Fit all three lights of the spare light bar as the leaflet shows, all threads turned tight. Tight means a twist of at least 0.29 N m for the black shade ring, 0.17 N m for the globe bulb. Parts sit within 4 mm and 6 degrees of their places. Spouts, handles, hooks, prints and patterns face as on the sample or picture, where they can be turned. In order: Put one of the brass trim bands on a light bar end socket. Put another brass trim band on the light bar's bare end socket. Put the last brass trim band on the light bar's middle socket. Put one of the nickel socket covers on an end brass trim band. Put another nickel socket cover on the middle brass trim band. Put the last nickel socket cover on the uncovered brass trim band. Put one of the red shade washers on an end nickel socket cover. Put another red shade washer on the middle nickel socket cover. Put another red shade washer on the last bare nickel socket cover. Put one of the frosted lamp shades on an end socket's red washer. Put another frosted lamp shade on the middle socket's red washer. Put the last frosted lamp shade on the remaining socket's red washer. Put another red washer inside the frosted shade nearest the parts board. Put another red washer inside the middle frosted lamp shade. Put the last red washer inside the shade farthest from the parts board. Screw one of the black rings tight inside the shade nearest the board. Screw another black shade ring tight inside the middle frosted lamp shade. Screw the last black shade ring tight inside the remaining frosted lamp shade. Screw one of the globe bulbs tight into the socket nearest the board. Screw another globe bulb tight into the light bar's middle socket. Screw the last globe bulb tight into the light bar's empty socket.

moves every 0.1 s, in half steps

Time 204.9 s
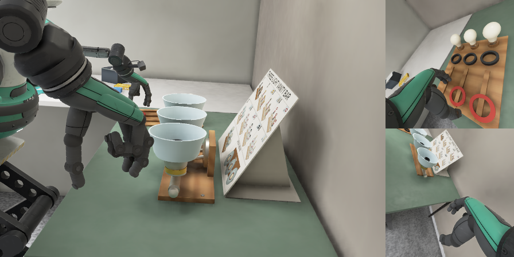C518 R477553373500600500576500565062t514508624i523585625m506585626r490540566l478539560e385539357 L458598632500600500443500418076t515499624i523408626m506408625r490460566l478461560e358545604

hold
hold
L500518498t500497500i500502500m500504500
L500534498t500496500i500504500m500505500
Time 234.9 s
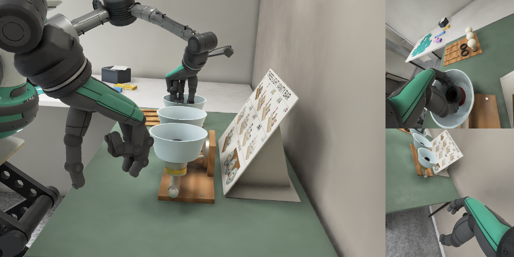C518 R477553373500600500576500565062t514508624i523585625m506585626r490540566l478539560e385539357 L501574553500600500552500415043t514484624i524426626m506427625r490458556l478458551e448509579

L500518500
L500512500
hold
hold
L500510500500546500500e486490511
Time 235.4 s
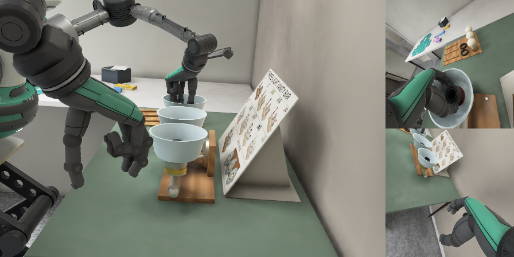C518 R477553373500600500576500565062t514508624i523585625m506585626r490540566l478539560e385539357 L501575553500600500552500415043t514484624i524426626m506427625r490458556l478458551e449509579

L500510500500590500500e467482529
L500510500498612500500t503477496r500499500e454488546
L498510500498614502500
L498510498500614502500e441534576
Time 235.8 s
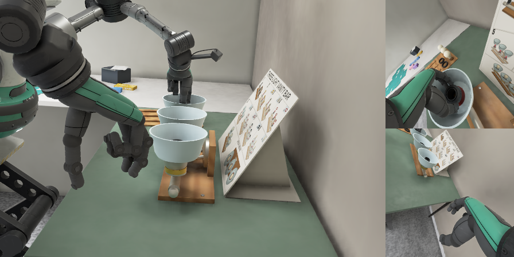C518 R477553373500600500576500565062t514508624i523585625m506585626r490540566l478539560e385539357 L501575554500600500485500401043t515484624i524426626m506427625r490457556l478458551e440507587

L498510498500614500500e433566589
L498510498498614500500e423582589
L496510498498614500500
L496510498500614500500
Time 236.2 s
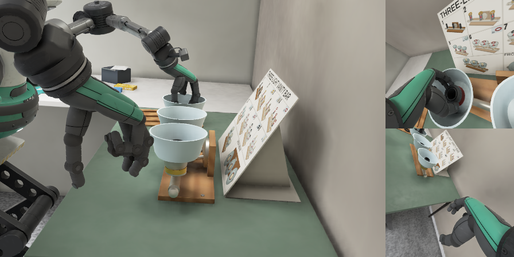C518 R477553373500600500576500565062t514508624i523585625m506585626r490540566l478539560e385539357 L502575553500600500419500442043t516484624i524426626m506427625r490457556l478458551e426521604

L496510496500614500500
L496510498500612500500t500478496i499514497
L496510500498610500500
L496508500498606500500
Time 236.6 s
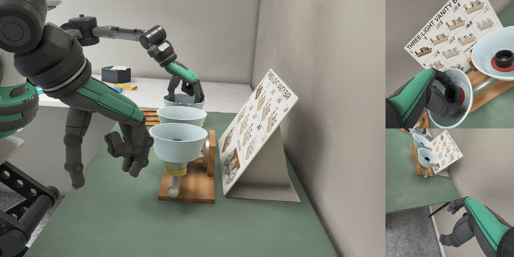C518 R477553373500600500576500565062t514508624i523585625m506585626r490540566l478539560e385539357 L502576553500600500401500517043t514483624i524425626m506426625r490457556l478458551e412533611

L496508500498604500500
L496508500500604500500
L496508502500604500500
L496508502498606502500
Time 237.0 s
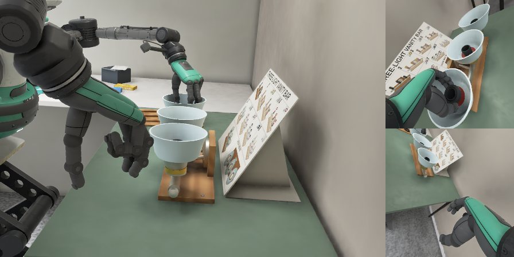C518 R477553373500600500576500565062t514508624i523585625m506585626r490540566l478539560e385539357 L501576553501600501438500579043t514483624i524426626m506426625r490457556l478458551e414533611

L498508502498610502500
L498508502500612502500e583474465
L498508502500614500500t504479496e588472452
L498508502500614500500e592478442
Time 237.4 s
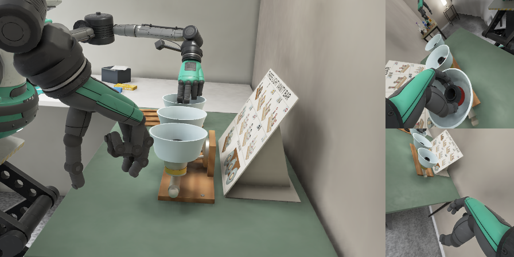C518 R477553373500600500576500565062t514508624i523585625m506585626r490540566l478539560e385539357 L501576553501600500511500599043t513483624i524426626m506426625r490457556l478458551e429528604

L498508502500614502500e590486436
L498508502500614502500e581488433
L500508502500614502500e569484431
L500508502500614500500e558484436
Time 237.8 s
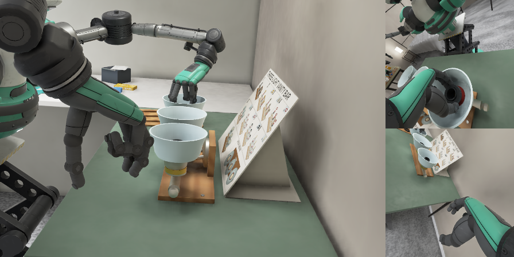C518 R477553373500600500576500565062t514508624i523585625m506585626r490540566l478539560e385538357 L501576553501600500579500561043t515484624i524426625m506426625r490457556l478458551e445525591

L500508502500614500500e546482442
L500506502502614502500e532460445
L500506500502614502500e518448449
L500506500502590502500e507456466
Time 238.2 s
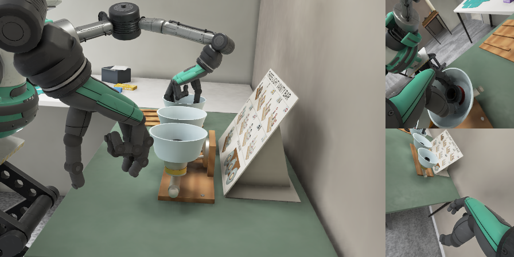C518 R477553373500600500576500565062t514508624i523585625m506585626r490540566l478539560e385538357 L501576553500600500600500495043t515484624i524426625m506426625r490457556l478458551e452518580

L500506500500548500500
Lt500478495m500510497
hold
hold
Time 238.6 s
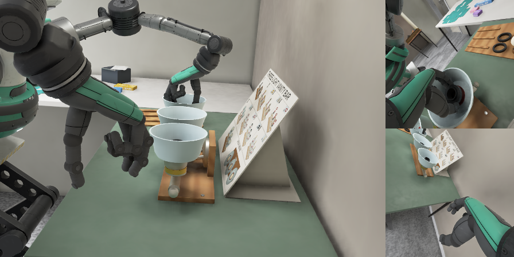C518 R477553373500600500576500565062t514508624i523585625m506585626r490540566l478539560e385539357 L501576553501600500594499465043t516484624i524426625m506427625r490457556l478458551e452516579

L502506500500498502500t500489499i499507499m500505499
L502506500500496502500t501500500i500501500m500501500
L502506500500494500500t501501500i500499500m500499500
L500504500500494500500t501501500i500498500m500499500
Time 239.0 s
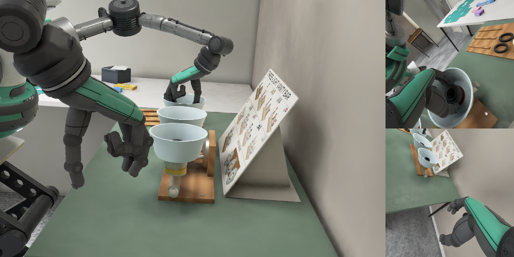C518 R477553373500600500576500565062t514508624i523585625m506585626r490540566l478539560e385539357 L501576553500600500595500467046t516486624i525425626m506425626r490457556l478458551e453516578

L500498500500488500500t501502500i500498500m500498500
L500490500500476500500t500503500i500498500m500498500e496492500
L500490500500442500500t500504500i500495500m500495500r500501504l500501503e492494506
L500496500500410500500t499501500i499496500e487504521
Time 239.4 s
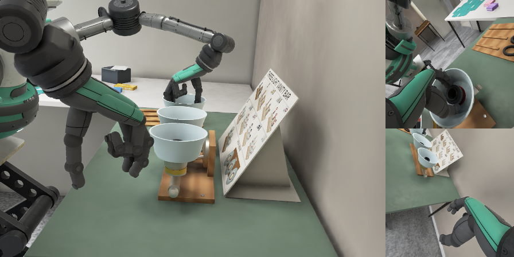C518 R477553373500600500576500565062t514508624i523585625m506585626r490540566l478539560e385539357 L501575553500600500599500488052t516489624i525421626m506422626r490458557l478459551e452516579

L500500502500392500500t499499500r500503504l501502506
L500502502500390500500r500501505l500501504e462524558
L500502502500388500500r500501505l500500503e451532570
L498502500500388500500r500500504l500500502
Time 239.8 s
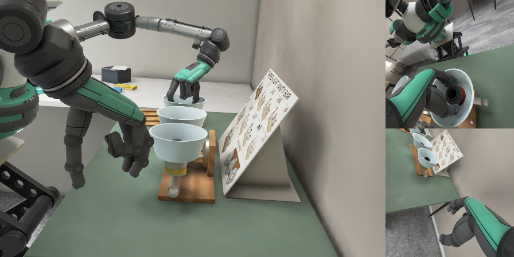C518 R477553373500600500576500565062t514508624i523585625m506585626r490540566l478539560e385539357 L501575553500600500579500561054t515488624i524419626m506419626r490460563l478460557e446521589

L498500500500388500500e425528575
L498500500500388498500l501500501
L500500502500388498500r500500501l501500501
L500500500500388498500e406518554
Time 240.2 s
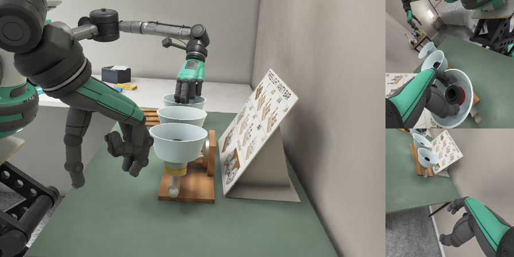C518 R477553373500600500576500565062t514508624i523585625m506585626r490540566l478539560e385539357 L501574553500600501512499599054t515488624i524419626m506419626r490460566l479460559e430526603

L498500498500388498500
L498500498500390498500
L498502498500394498500
L500502498500398498500
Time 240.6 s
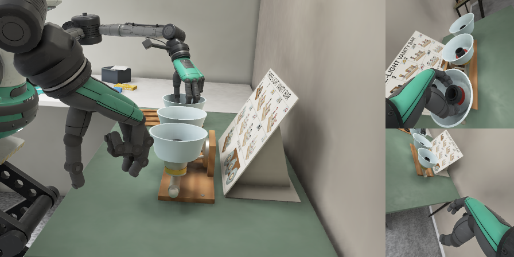C518 R477553373500600500576500565062t514508624i523585625m506585626r490540566l478539560e385539357 L501574553499600501438499578054t515488624i524419626m506419626r490460566l479461559e414531611

L500500498500398498500
L500500498500398498500
L500502498500396500500
L500502500500392500500
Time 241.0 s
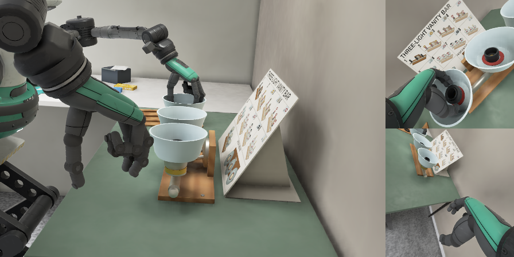C518 R477553373500600500576500565062t514508624i523585625m506585626r490540566l478539560e385539357 L501574553500600500402500517054t515488624i524419626m506419626r490460566l479461559e411532612

L502502500502388500500
L502502500502388500500
L502502500502388502500
L500502500502388502500e592442436
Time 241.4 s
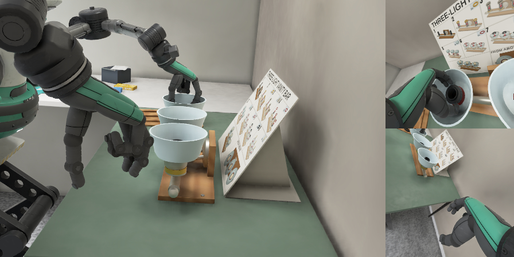C518 R477553373500600500576500565062t514508624i523585625m506585626r490540566l478539560e385539357 L501574553500600499418500442054t515488624i524419626m506419626r490460566l479461559e425524605

L500502500502388502500e587446428
L500500500502386502500
L498502500502386504500e569472431
L498504500502388504500e559468428
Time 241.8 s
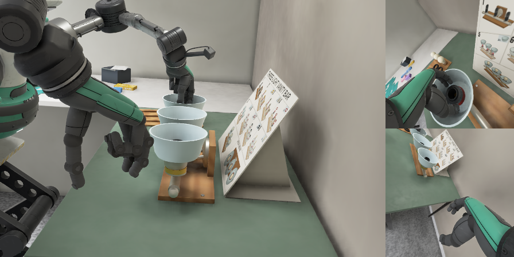C518 R477553373500600500576500565062t514508624i523585625m506585626r490540566l478539560e385539357 L501574553501600499485499401054t515488624i524419626m506419626r490460566l479461559e441516591

L498502500502388502500e547466430
L498502500502388502500e538472436
L500498500502416502500e522476453
L502500500500460500500
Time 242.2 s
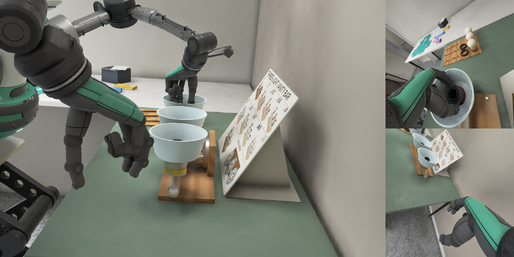C518 R477553373500600500576500565062t514508624i523585625m506585626r490540566l478539560e385539357 L501574553500600500555500417054t515488624i524419626m506419626r490460566l479461559e449510579

hold
hold
L498504500t500499500m500501500
L498512500500502500500t500495500i500505500m500505500
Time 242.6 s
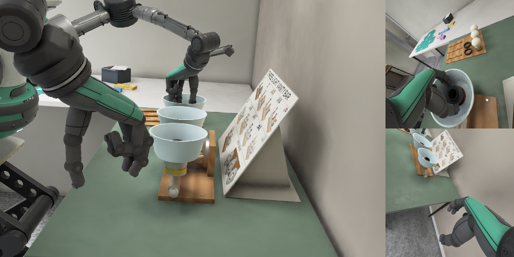C518 R477553373500600500576500565062t514508624i523585625m506585626r490540566l478539560e385539357 L501574553500600500559500419054t515488624i524419626m506419626r490460566l479461559e449510578

L498520502500504500500
L498516502500506500500t500495500i500505500m500505500
L500508502500508500500t500501500i500506500m500506500
L500504500500512500500t500496500i500502500m500502500
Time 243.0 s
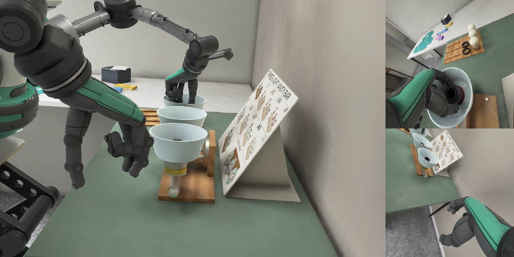C518 R477553373500600500576500565062t514508624i523585625m506585626r490540566l478539560e385539357 L501576553500600500556500417046t515485624i524424626m506425626r490460566l479461559e449510579

L500504500500524500500t501487498i500505499m500505498r500500498l500500499
L500504500500558500500t501478496i499508498m500508497r500500497l500500497e481486515
L500504500500590500500t501477496i499510498m500509497r500500497
L500502500500608500500t501477496i499512498m500511497r500500497l501499498
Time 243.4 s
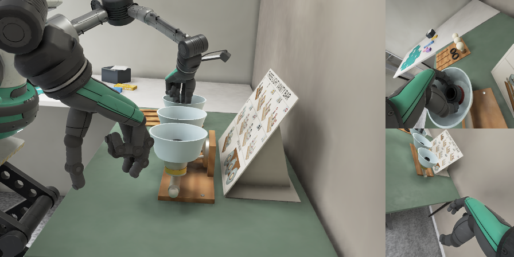C518 R477554373500600500576500565062t514508624i523585625m506585626r490540566l478539560e385539357 L501576553500600500521500402044t515483624i524424625m506425625r490460563l479460557e446509583

L500504500498610500500r500500497l501499498
L498504500498612500500r500500497l501499498e439530572
L498504498500612500500r500500497l500500498e431556583
L498504498500612500500e423576583
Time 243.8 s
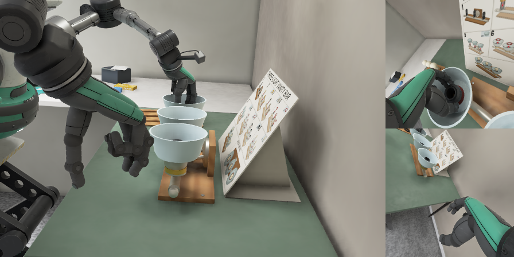C518 R477553373500600500576500565062t514508624i523585625m506585626r490540566l478539560e385539357 L501576553500600500444500417043t515483624i524424625m506425625r490460560l479459554e433515597

L498504498498610500500r500499497l500500498
L498504500498610500500
L498504498498612500500
L496504498498610500500m500512497r500499499l500499499
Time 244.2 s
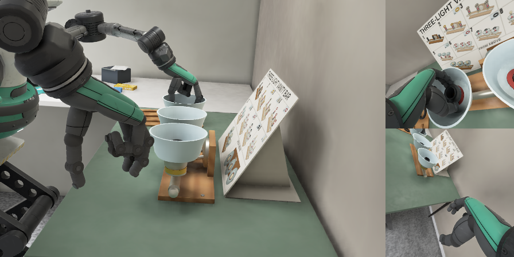C518 R477553373500600500576500565062t514508624i523585625m506585626r490540566l478539560e385539357 L501577553499600501402499481043t515482624i524424626m506424625r490459557l479459552e417529610

L496504500498606500500
L496504500498604500500
L498504500496602500500t503480496r499499499
L498504500496602502500
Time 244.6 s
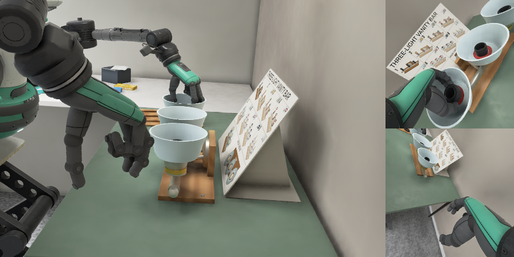C518 R477553373500600500576500565062t514508624i523585625m506585626r490540566l478539560e385539357 L501577553500600501416500553043t514482624i524424626m506424625r490458557l478458551e411535612

L498504500498600502500
L498504500498604502500
L498504500498608502500e573476471
L498504500498610502500
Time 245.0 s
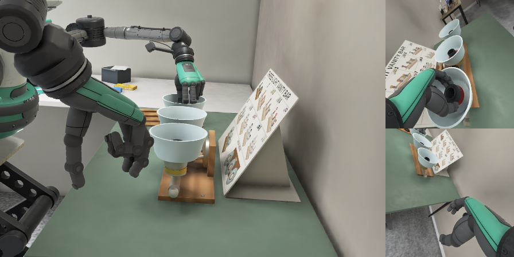C518 R477553373500600500576500565062t514508624i523585625m506585626r490540566l478539560e385539357 L501577553501600501474499597043t515482624i524424626m506424625r490458556l478458551e421531608

L496504500498612502500e590476452
L498504500498612502500
L498504500500612502500
L498504500500612500500e577486435
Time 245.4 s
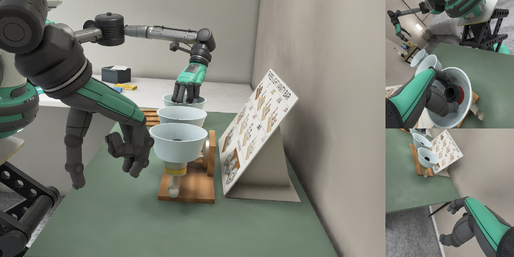C518 R477553373500600500576500565062t514508624i523585625m506585626r490540566l478539560e385539357 L501577553500600500551500586043t515482624i524424626m506424625r490458556l478458551e439528598

L498504500500612500500t504479496i498512498r500499499e567480433
L498504502502612500500
L498504502502612500500e544480444
L498504502500612502500e528454447
